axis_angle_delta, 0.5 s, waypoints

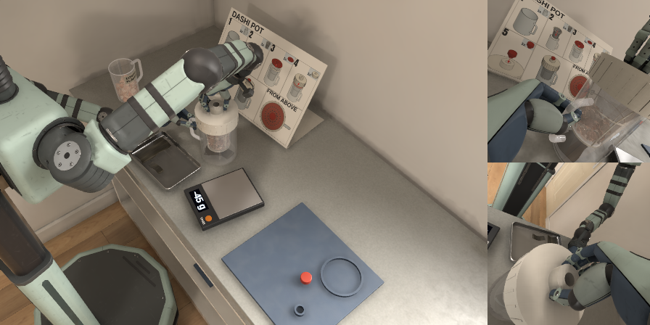R 516 -149 211, 0 0 -100, -63 78 -1, 35, tips 10 15 104, 18 61 105, 3 64 105, -11 57 102. L 492 -69 103, 14 -98 -17, -99 -14 0, 0, tips 13 -37 103, 18 -41 105, 5 -38 101, -11 -45 101. Base. Camera -142 -815 1130, 47 40 -78, 65 -76 0

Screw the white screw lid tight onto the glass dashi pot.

right position: 0.1 0.4 -0.4; rotation: 0.00 0.00 -1.00 54.1; gripper: 2.0; thumb: 0.9 4.7 -2.4; index: -0.1 -2.8 -1.1; middle: 0.1 -1.8 -0.6; ring: 0.1 -0.5 -0.1
left position: 0.0 0.0 0.0; rotation: 0.87 0.27 0.40 0.1; thumb: 0.7 -3.6 -2.5; index: -0.3 2.9 -2.0; middle: -0.1 0.6 -0.4; ring: 0.1 0.6 -0.3
base: 0.0 0.0 0.0
